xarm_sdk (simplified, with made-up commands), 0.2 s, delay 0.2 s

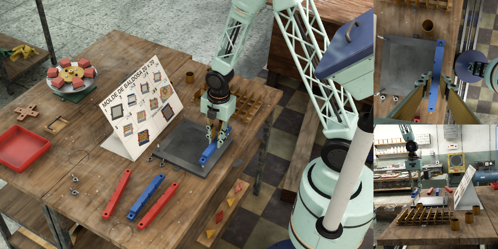R 529 7 108, 0 0 -100, -100 -1 0, 24. Base. Camera -54 1171 1403, 39 -62 -68, -85 -53 0
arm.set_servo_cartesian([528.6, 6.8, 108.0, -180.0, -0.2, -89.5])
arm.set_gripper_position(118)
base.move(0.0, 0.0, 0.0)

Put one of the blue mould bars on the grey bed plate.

arm.set_servo_cartesian([528.5, 6.8, 106.9, -180.0, -0.1, -89.4])
arm.set_gripper_position(49)
